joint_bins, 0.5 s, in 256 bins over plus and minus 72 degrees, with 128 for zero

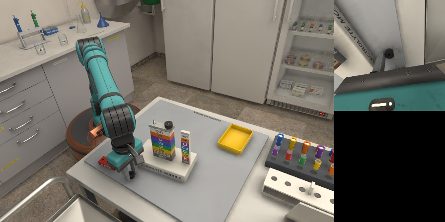R joints 8 30 66 0 83 150, 943 -128 27, 0 0 -100, 37 -93 0, 24. Camera 1478 -254 649, -72 38 -58, 50 86 -7

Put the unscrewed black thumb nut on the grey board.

128 128 128 128 128 128 84
